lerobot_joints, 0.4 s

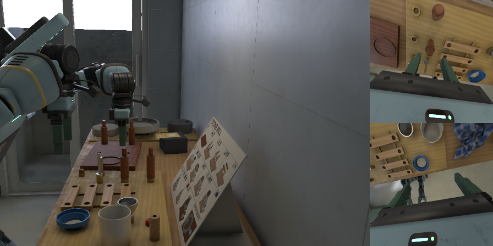R joints 142 67 -75 121 -63 114 -119, 372 -317 1078, -1 -1 -100, 1 -100 1, 110. L joints 135 17 -92 91 103 -92 73, 504 35 975, 1 1 -100, -2 -100 -1, 50. Torso joints 356. Base. Camera 560 -1231 1358, 13 96 -24, 99 -12 3
{"right_j1.pos": 141.6, "right_j2.pos": 66.6, "right_j3.pos": -75.3, "right_j4.pos": 121.5, "right_j5.pos": -63.1, "right_j6.pos": 114.1, "right_j7.pos": -118.7, "right_grip.pos": 100, "left_j1.pos": 134.6, "left_j2.pos": 17.1, "left_j3.pos": -91.9, "left_j4.pos": 91.2, "left_j5.pos": 103.0, "left_j6.pos": -92.2, "left_j7.pos": 72.9, "left_grip.pos": 45, "t1.pos": 356.0, "forward.pos": 0.0, "left.pos": 0.0, "turn_left.pos": 0.0}

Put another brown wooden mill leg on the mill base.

{"right_j1.pos": 141.6, "right_j2.pos": 66.6, "right_j3.pos": -75.3, "right_j4.pos": 121.5, "right_j5.pos": -63.1, "right_j6.pos": 114.1, "right_j7.pos": -118.8, "right_grip.pos": 100, "left_j1.pos": 134.2, "left_j2.pos": 17.4, "left_j3.pos": -92.0, "left_j4.pos": 91.5, "left_j5.pos": 102.5, "left_j6.pos": -91.8, "left_j7.pos": 72.9, "left_grip.pos": 45, "t1.pos": 356.1, "forward.pos": -0.2, "left.pos": -0.2, "turn_left.pos": 0.0}
